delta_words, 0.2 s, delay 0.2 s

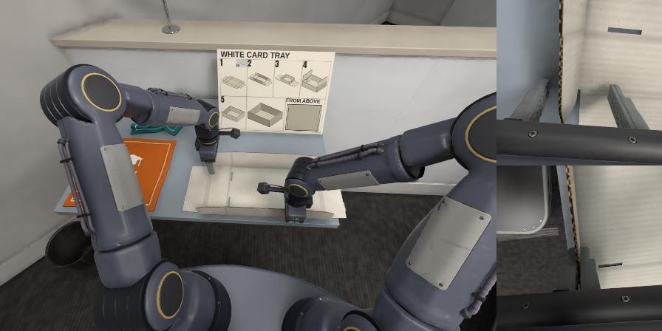R 124 651 294, 0 100 7, 5 -7 100, 2. L -125 667 497, 0 100 -1, -5 -1 -100, 70. Base. Camera 694, 0 81 59, 100 0 0

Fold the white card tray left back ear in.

R down 1 tipaway 0 close 2 L left 11 down 1 near 30 tipaway 0 B500500500
